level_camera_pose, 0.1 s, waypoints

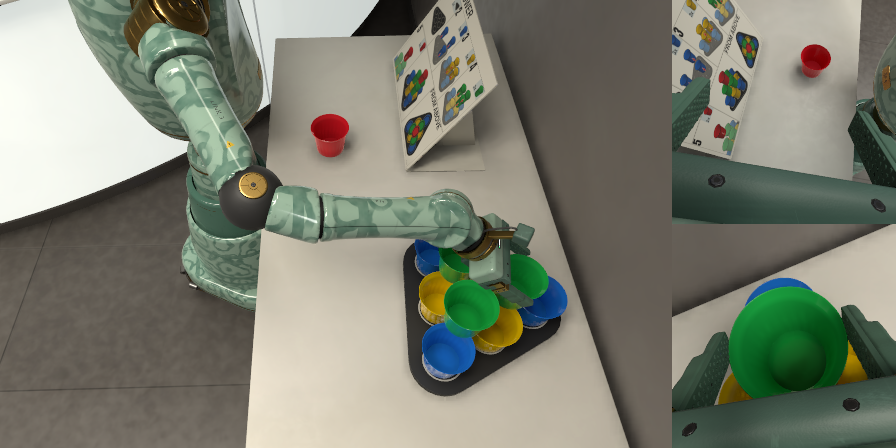R 315 737 381, 74 66 -13, -17 0 -99, 87. L 36 455 1152, 11 65 -76, -99 11 -4, 110. Base. Camera 899, -1 83 55, 100 1 0
R579684345574566487483500401087 L509614538511565424401511496110 B500500500

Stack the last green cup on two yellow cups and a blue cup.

R579685345574566487483500401082 L509614538511565424401512495110
